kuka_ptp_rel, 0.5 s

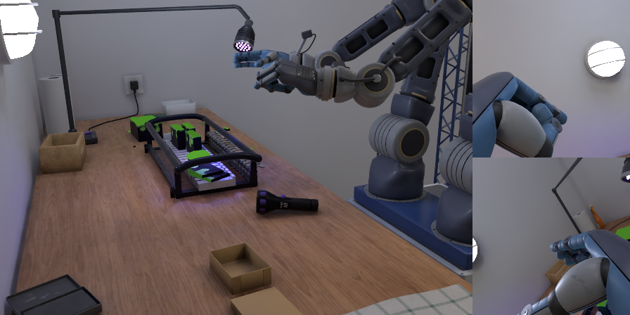R joints -1 -25 -33 146 -12 -36 79, 549 -326 331, 97 23 -5, 23 -97 12, 81, tips 13 -10 103, 18 89 104, 3 90 105, -11 90 102. L joints -5 -8 -2 136 -33 -47 60, 643 5 315, 59 -67 -44, -70 -16 -70, 0, tips 18 -37 67, 15 -41 105, 5 -37 63, -8 -34 56. Torso joints 464. Camera 990 904 466, -30 -91 -29, -95 32 -4

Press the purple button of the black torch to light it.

L: PTP_REL {A1 -1.54, A2 6.18, A3 1.25, A4 2.56, A5 -20.23, A6 -3.64, A7 -10.10}
